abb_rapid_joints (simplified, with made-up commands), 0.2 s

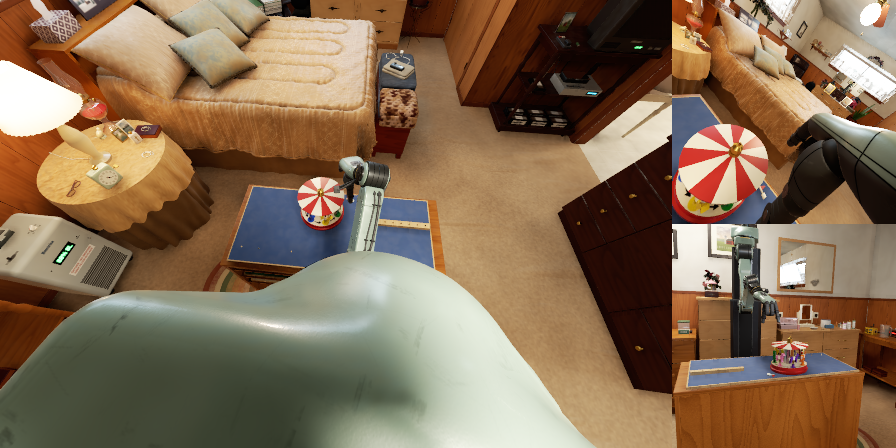R joints -10 12 112 20 -84 -20, 594 187 1046, 9 11 -99, 80 58 14, 82, tips 19 -13 148, 20 125 148, 8 52 91, -13 49 79. Torso joints 762. Base. Head 21 62. Camera 69 23 1726, 45 17 -88, 37 -93 0
MoveAbsJ [-10.1,12.3,111.8,19.5,-83.5,-19.8], v10, fine, tool0;
g_MoveTo 82.0;
Set_thumb [19.5,-12.6,147.6];
Set_index [19.8,124.9,148.5];
Set_middle [7.8,52.1,91.0];
Set_ring [-13.3,48.9,79.2];
Set_torso [761.8];
Set_base [0.0,0.0,0.0];
Set_head [21.4,61.9];

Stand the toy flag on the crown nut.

MoveAbsJ [-10.2,13.8,109.4,18.9,-83.0,-18.2], v60, fine, tool0;
g_MoveTo 74.7;
Set_thumb [19.5,-6.9,148.7];
Set_index [19.8,118.0,149.6];
Set_middle [7.6,52.1,89.6];
Set_ring [-13.3,48.9,78.9];
Set_base [0.2,0.0,0.0];
Set_head [21.3,61.9];
